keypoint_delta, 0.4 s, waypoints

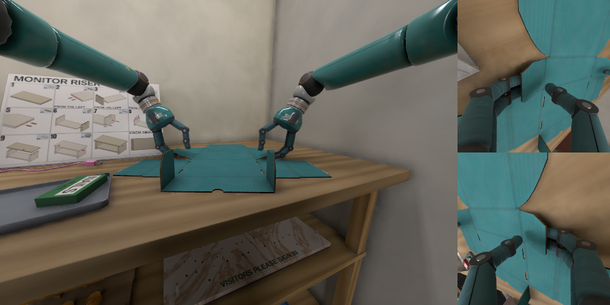R 132 108 493, -50 87 0, 87 50 -2, 36, tips 0 -27 146, 12 26 147, -12 26 147. L -164 104 500, 50 87 2, 87 -50 -3, 36, tips 0 27 146, 12 -26 146, -12 -26 146. Base. Head -3 13. Camera 136, 0 23 97, 100 0 0

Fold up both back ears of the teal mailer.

R471470501496498499504502499t500500500i500499500m500500500 L529471501503497496495501496t500500500i500501500m500500500 B500500500
